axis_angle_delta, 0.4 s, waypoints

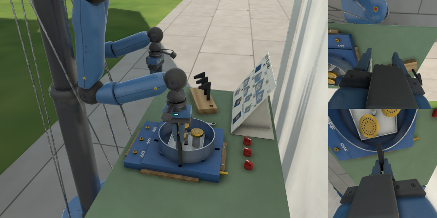R 322 -316 172, 6 -6 -100, 94 -34 8, 12. L 281 169 182, 0 0 -100, 48 88 0, 61. Base. Camera 193 -1091 768, 8 85 -52, 99 -11 -1

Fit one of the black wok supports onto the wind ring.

right position: -0.1 0.0 -0.3; rotation: 0.07 -0.72 0.70 0.1; gripper: 0.1
left position: 0.0 0.0 0.0
base: 0.0 0.0 0.0
